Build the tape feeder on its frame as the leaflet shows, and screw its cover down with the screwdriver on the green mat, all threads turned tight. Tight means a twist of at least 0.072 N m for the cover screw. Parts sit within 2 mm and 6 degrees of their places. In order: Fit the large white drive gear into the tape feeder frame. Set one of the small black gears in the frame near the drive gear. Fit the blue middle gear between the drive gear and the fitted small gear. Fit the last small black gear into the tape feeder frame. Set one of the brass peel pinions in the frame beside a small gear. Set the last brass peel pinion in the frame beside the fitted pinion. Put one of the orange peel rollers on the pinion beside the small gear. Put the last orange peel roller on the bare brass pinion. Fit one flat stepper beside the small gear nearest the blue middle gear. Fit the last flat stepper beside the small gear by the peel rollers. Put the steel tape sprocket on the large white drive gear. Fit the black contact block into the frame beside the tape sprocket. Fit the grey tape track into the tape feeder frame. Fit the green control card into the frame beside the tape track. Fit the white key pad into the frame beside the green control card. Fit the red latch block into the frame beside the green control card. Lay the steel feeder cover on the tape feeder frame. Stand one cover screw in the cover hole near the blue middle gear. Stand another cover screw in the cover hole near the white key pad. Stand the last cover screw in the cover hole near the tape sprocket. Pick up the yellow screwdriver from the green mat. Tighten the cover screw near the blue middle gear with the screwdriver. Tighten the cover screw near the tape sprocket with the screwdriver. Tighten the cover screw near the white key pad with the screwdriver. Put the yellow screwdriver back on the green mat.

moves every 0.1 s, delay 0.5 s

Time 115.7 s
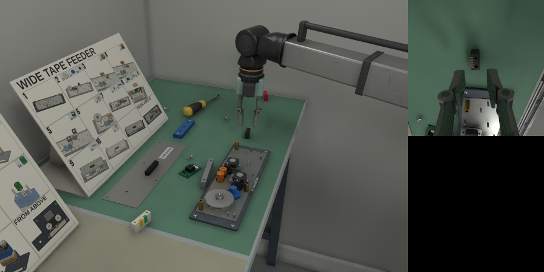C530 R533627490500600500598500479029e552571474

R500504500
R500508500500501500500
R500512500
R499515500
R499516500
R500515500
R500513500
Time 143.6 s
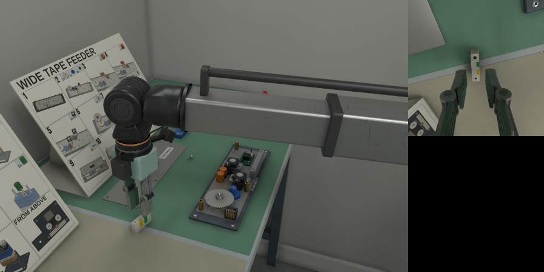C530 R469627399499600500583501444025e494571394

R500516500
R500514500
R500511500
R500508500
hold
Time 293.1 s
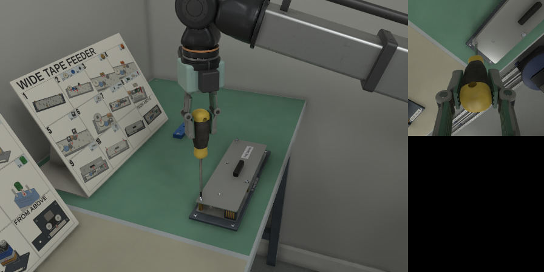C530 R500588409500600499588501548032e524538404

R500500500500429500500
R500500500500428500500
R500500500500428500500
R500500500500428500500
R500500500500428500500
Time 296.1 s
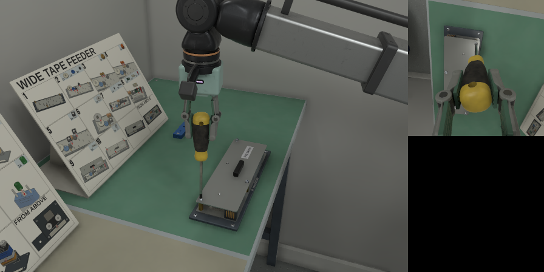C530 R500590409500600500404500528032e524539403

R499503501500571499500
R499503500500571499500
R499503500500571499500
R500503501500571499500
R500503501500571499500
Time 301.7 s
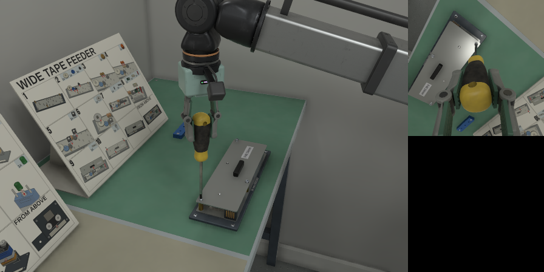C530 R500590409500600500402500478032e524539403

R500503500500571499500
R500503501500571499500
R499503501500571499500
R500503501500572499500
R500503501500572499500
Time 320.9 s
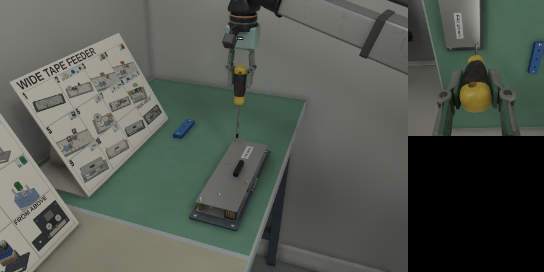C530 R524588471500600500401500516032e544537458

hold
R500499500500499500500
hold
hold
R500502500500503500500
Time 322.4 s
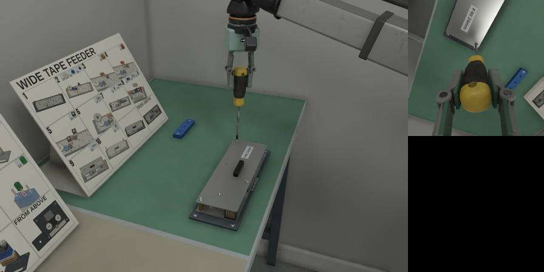C530 R524589471500600500400500493032e544538458

R499503500500571500500
R500503500500571500500
R500503500500572500500
R500503500500572500500
R500503502499572500500
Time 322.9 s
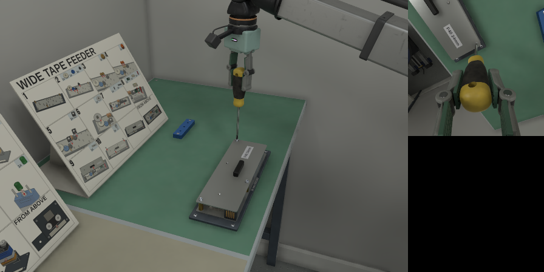C530 R524590471500600500448500586032e544539457

R500503502499571500500
R500503502499571500500
R499503500500571499500
R499503500500571499500
R499503500500571499500
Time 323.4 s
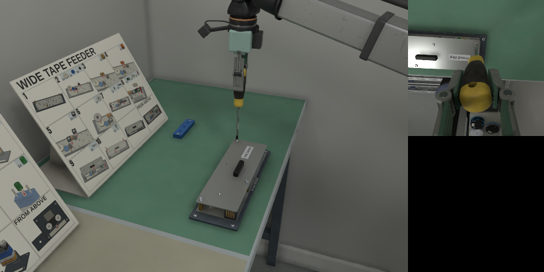C530 R524590471500600500535500594032e544539457

R500503500500571500500
R500502500500571500500
R501502500500571500500
R500502500500571500500
R500502500500568500500
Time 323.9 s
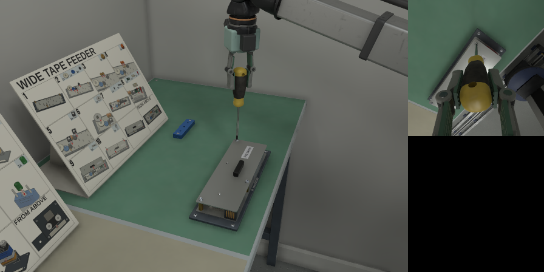C530 R524590471500600500599500511032e543539457

R500502500500549500500
R500502500500528500500
hold
hold
hold
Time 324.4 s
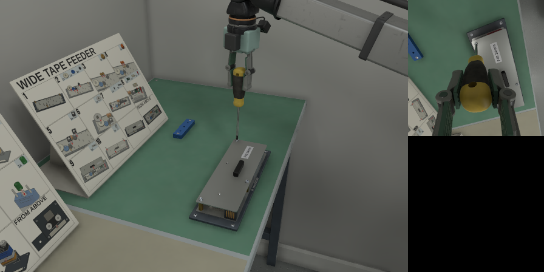C530 R524590471500600500570500429032e544539457

hold
R500498500
R500495499500496500500
R500494499500477500500
R500495499500456500500
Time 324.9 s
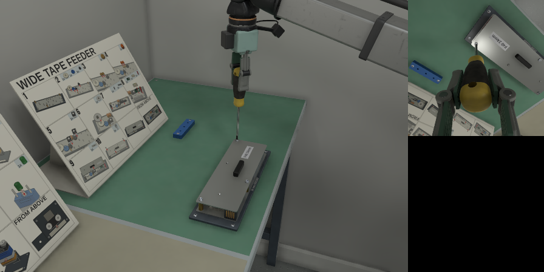C530 R524590471500600500534500406032e544539457

R500498500500439500500
R500500500500432500500
R500500500500430500500
R500500501499429500500
R500500501499428500500
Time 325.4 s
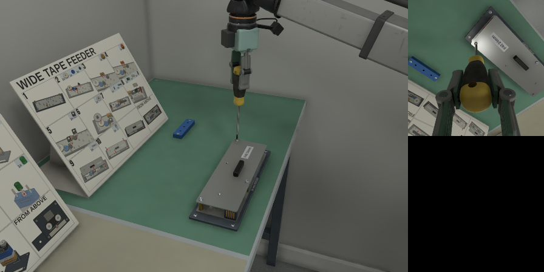C530 R524588471500600500545500411032e544538457

R500500501499428500500
R500500499500428500500
R500500500500429500500
R500500500500429500500
R500499500500429500500
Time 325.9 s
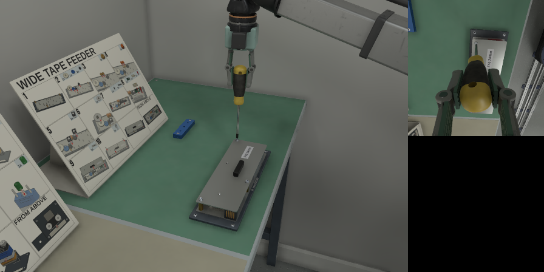C530 R524588471500600500599500485032e544537457

R500499499500428500500
R500499499500428500500
R500500499500428500500
R500500499500428500500
R500500499500429500500
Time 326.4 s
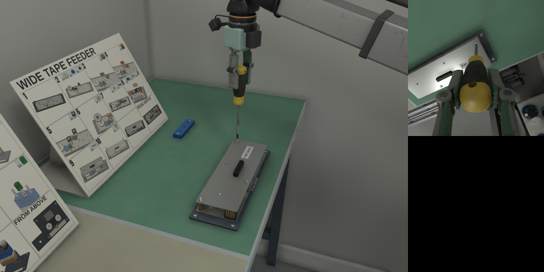C530 R524588471500600500557500582032e544537457

R500500500500429500500
R500500500500429500500
R501500500500428500500
R501500500500428500500
R501499500500428500500
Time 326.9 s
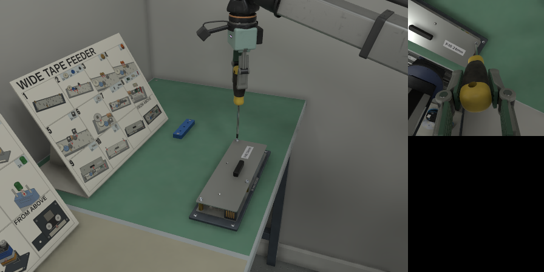C530 R524588471500600500470500595032e544537457

R500499501499428500500
R500500501499432500500
R500500500500451500500
R500500500500473500500
hold
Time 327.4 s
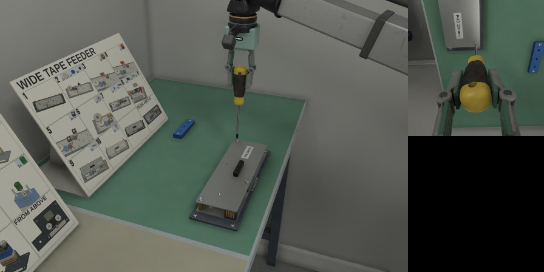C530 R524588471500600500403500526032e544537457

R500500500500497500500
hold
hold
R500502500500502500500
R500504500500508500500
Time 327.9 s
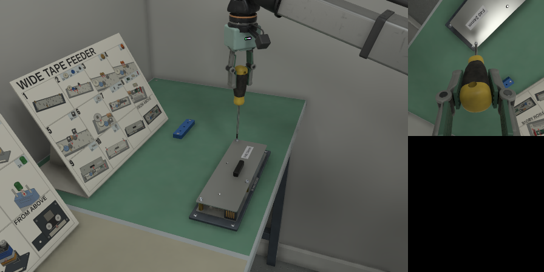C530 R524588471500600500411500455032e544537457

R500505500500526500500
R500504500500546500500
R500503500500561500500
R500503500500568500500
R500503500500570500500
R500503500500571500500
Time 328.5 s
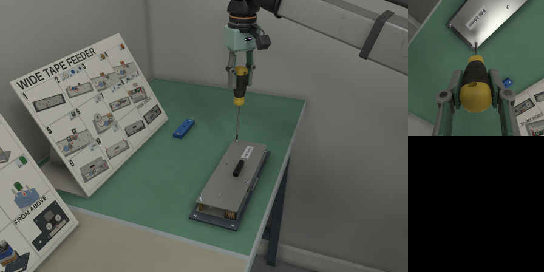C530 R524589471500600500410500456032e544538457

R500503500500571500500
R500503500500571500500
R500503500500571500500
R500503500500571500500
R500503500500571500500
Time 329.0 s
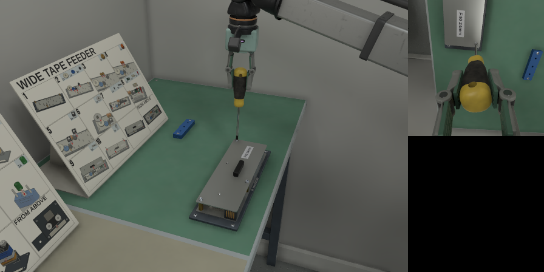C530 R524590471500600500409500542032e544539457

R499503502499571499500
R499503502499571499500
R499503502499571499500
R501503500500571500500
R501503500500571500500
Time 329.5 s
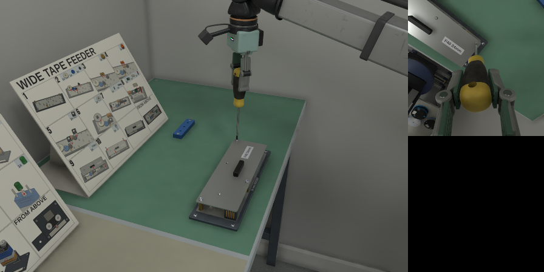C530 R524590471499600500476500597032e544539457

R501503500500571500500
R500503500500571499500
R500503500500571499500
R500503500500571499500
R501503499500571500500
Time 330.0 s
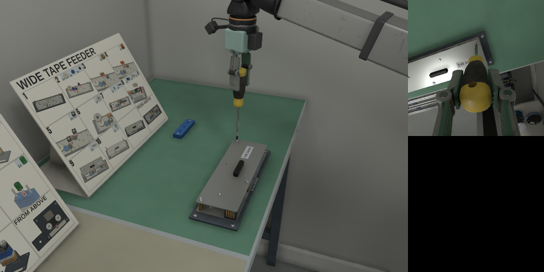C530 R524590471500600500576500565032e544539457

R501502501499571500500
R501502501499571500500
R499502501499567499500
R499498499500549499500
R499495499500523499500
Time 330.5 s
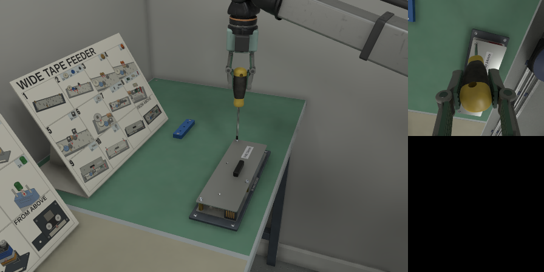C530 R524590471500600500596500471032e544539457

R501494500500488500500
R500495499500459500500
R500498500500440500500
R500499500500432500500
R500499500500430500500
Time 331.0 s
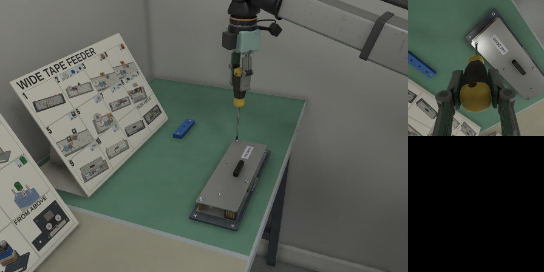C530 R524590471500600500543500409032e544539458

R500499500500429500500
R500500500500429500500
R500500500500428500500
R500500500500428500500
R500500500500428500500
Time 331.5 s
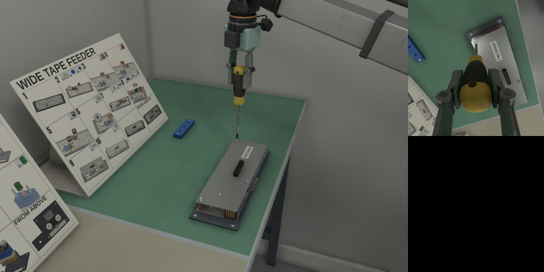C530 R524588471500600500585500448032e544537457

R500500500500429500500
R500500500500429500500
R500500500500429500500
R500500500500428500500
R500500500500428500500
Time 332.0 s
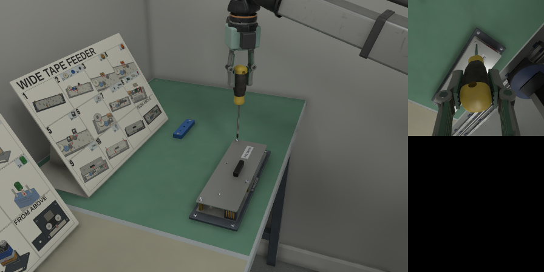C530 R524588471500600500590500545032e544537457

R500500500500428500500
R500500500500428500500
R500499500500428500500
R500499500500429500500
R500499500500429500500
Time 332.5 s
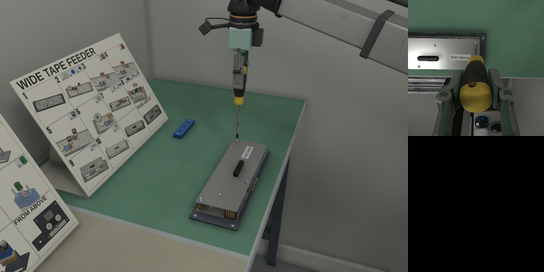C530 R524588471500600500520500598032e544537457

R500500500500429500500
R500500500500428500500
R500500499500428500500
R500500499500432500500
R500500500500451500500
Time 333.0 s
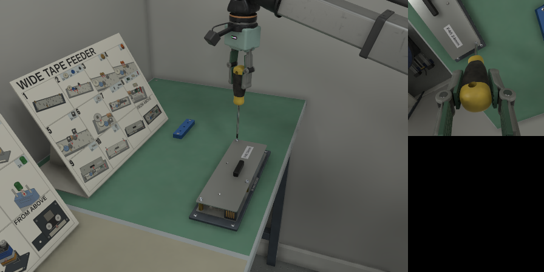C530 R524588471500600500427500569032e544537457

R502500500500472501500
hold
hold
hold
hold
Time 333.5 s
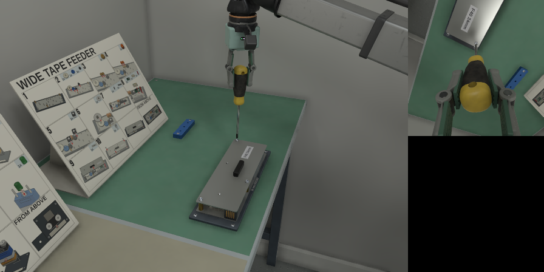C530 R524588471500600500403500476032e544537457

R498502500500503499500
R498505500500508499500
R498506500500527499500
R500505500500546500500
R499503500500561500500
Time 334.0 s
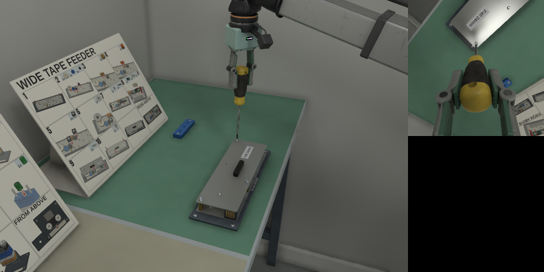C530 R524588471500600500412499453032e545537457

R499503500500568500500
R499503500500570500500
R499503500500571500500
R499503501500571500500
R499503501500571500500
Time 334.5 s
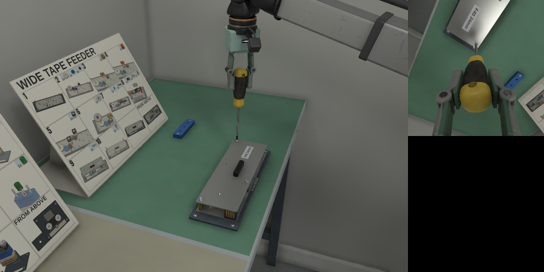C530 R524590471500600500401500484032e544539457

R499503501500571500500
R499503500501571500500
R499503500501571500500
R500503500501571500500
R500503501500571500500
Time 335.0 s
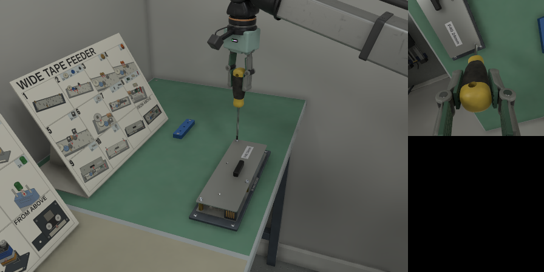C530 R524590471500600500440501580032e543539457

R500503501500571500500
R500502501500571500500
R500502501500571500500
R501502501500571500500
R501502501500571500500
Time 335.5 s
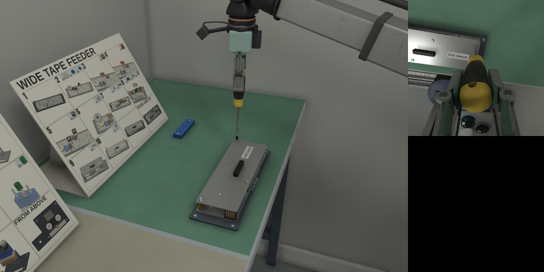C530 R523590471500600500526500597032e543539457

R501502501500571500500
R501502500500571500500
R501502500500571500500
R500502500500571499500
R500502500500571499500
